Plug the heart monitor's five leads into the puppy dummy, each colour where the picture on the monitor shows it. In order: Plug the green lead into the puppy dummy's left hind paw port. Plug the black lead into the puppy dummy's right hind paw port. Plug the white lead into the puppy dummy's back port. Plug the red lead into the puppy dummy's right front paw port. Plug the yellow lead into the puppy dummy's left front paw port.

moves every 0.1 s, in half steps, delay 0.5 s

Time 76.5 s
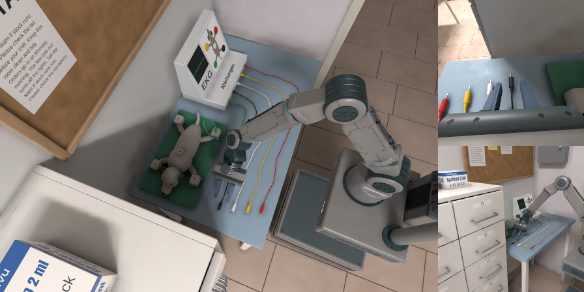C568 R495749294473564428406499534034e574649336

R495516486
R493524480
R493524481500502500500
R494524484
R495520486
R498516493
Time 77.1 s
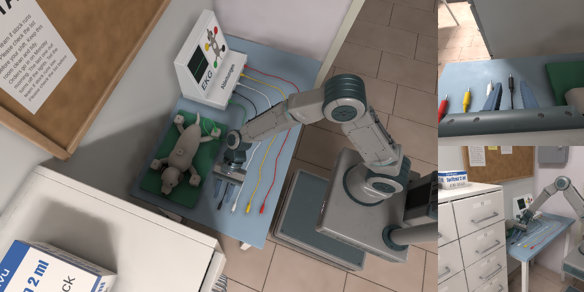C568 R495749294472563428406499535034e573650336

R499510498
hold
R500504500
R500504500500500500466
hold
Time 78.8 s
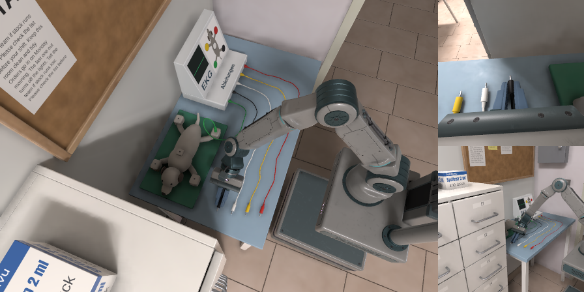C568 R493753291473565429406497533011e569652335

R461454591544474512500
R461458591544474514500
R461462591544472514500
R459466591544472512500
R457468590544474512500
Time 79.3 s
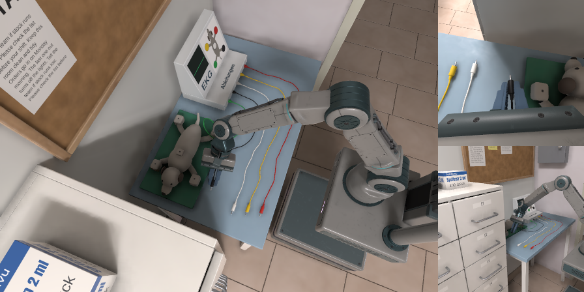C568 R486741309478581446403482513011e573648330

R458472588544474514500
R457476590544472514500
R457482590544472514500
R458488588544474514500
R456494588546474514500
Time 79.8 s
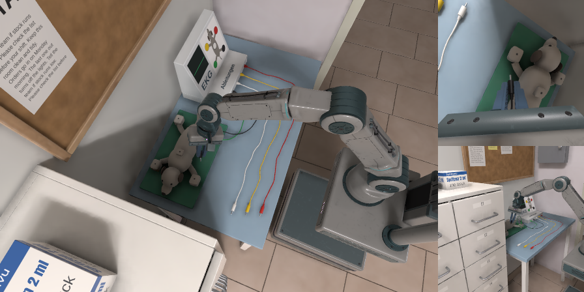C568 R476731333477594476406472479011e571649328

R454504585546474514500
R455516581544472512500
R459526570542474513500
R465532555540476513500
R472536536534480511500
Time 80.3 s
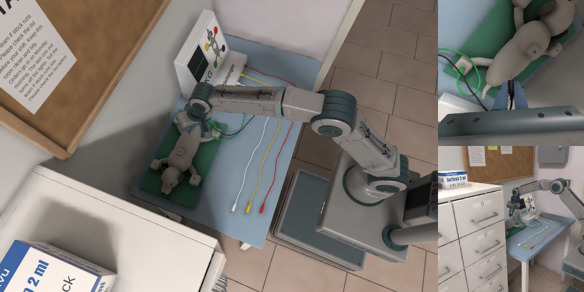C568 R465726356468594507418476447011e567653328

R480534520527484509500
R489528511517488507500
R495520505512492503500
hold
hold
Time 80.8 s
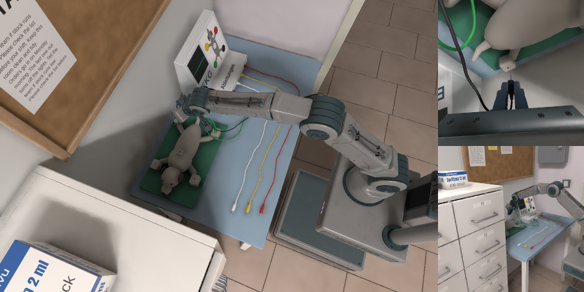C568 R454731374453583532435492424011e562658328

hold
R500500500
R500502500501500502500
R498508499504500507500
R498512499508500510500
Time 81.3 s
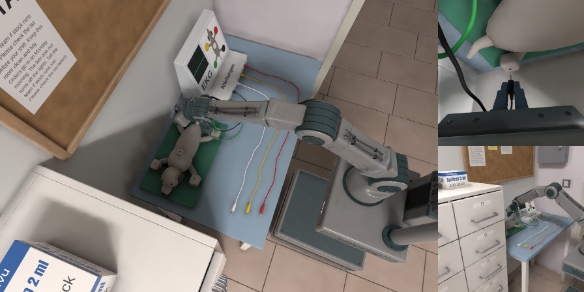C568 R452737377448576538441500419011e559660326

R500516500506500508500
R502516501
R501514502
R500512500
R501512498
R501510498
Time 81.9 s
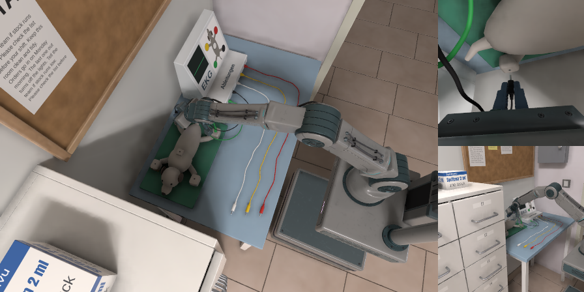C568 R451738377445573540441499419011e559660323

R500508500
hold
hold
R500514500
R500522500
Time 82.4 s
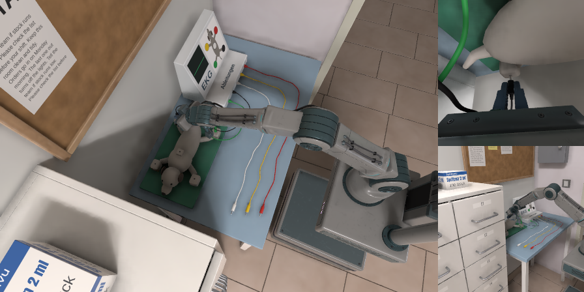C568 R452741377443572541441500419011e558661322

R500528500
R500528500
R500534500
R498536499
R498536499
R500526500
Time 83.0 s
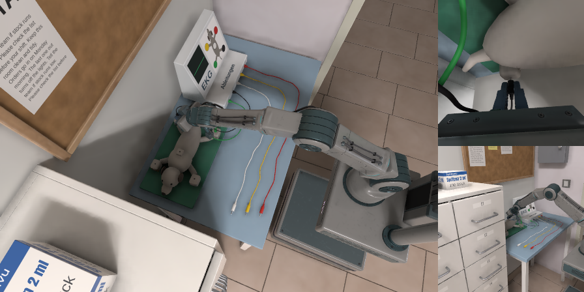C568 R452743377443571541441499419011e557662322

R500518500
R500508500
R500502500
R500498500
R500496500
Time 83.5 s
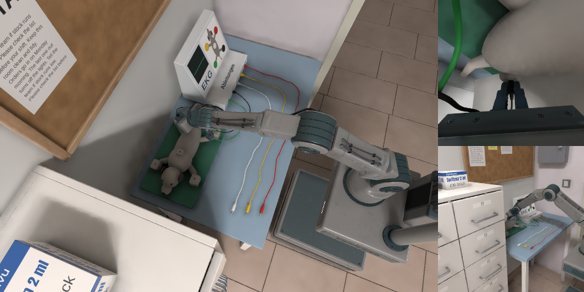C568 R452744377442570542441499419011e556663320

hold
hold
R500496500500500500517
hold
hold
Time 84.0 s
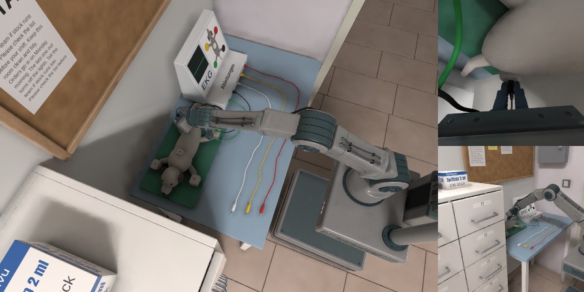C568 R451744377443571541441500419011e557663321

hold
R505498497
R510492492
R521480483498502499500
R534468474492506498500
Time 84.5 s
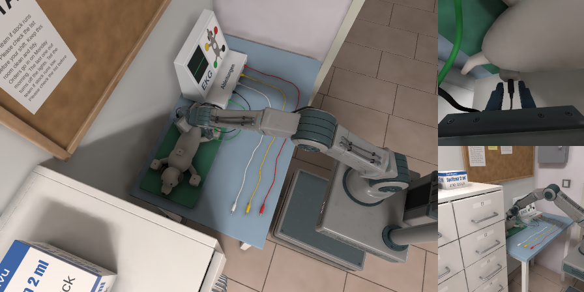C568 R451744377444572541441500419028e557663322

R546462459483510495506
R556460447473514493500
R563462436464520488500
R569464429458524487500
R571468422452528485500
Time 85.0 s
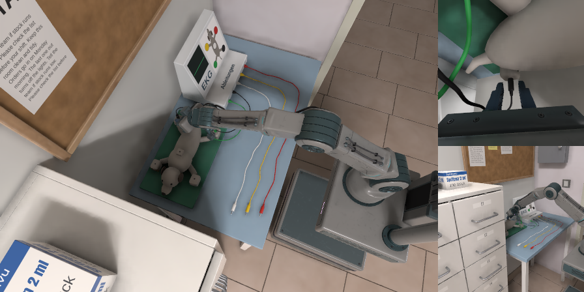C568 R455741374444572541440499420028e558660320

R571474420450528485500
R570482417450528485500
R568488415450528485500
R567492412450528485500
R567498412450528485500
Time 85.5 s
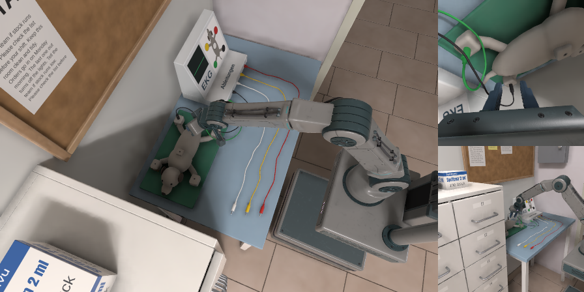C568 R470731359456586526428483433034e571647319

R566504410451528483500
R562510407450528485500
R558518408450528485500
R554526407450528485500
R549536410450528485500
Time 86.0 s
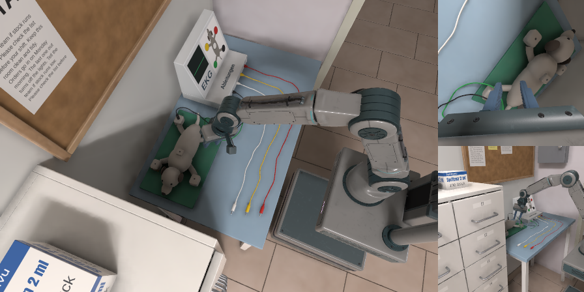C568 R488727337471595495412471464034e583639319

R542548412450528485500
R531556421452528485500
R518558434454526486500
R507554450459522489500
R501546465465518491500
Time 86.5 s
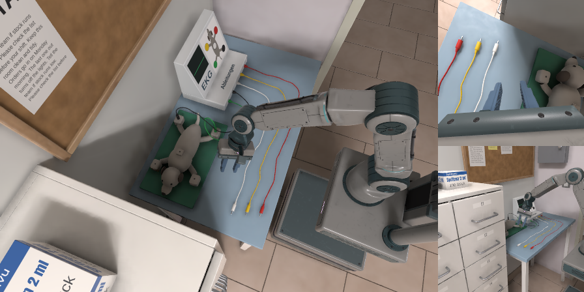C568 R503731313478589460403475499034e590635320

R500534477475514493500
R497522487483510495500
R498512493490506497500
R499506498
hold
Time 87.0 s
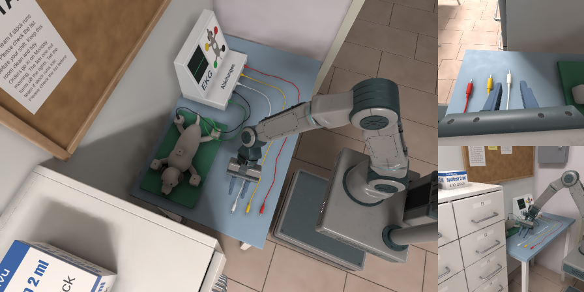C568 R508745296475570433404493528034e584639325

hold
R498508493
R496516484
R493524480
R493524480
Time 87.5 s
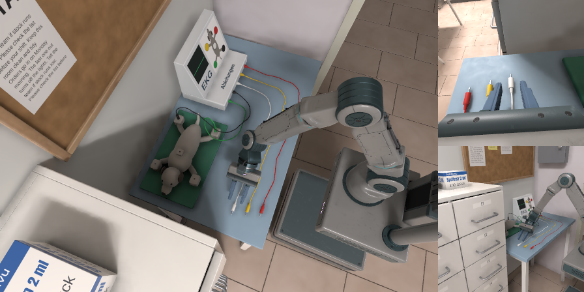C568 R508749293473563427406499534034e579643330

R494522484
R497518489
R500516494
R501512498
R500506500
hold
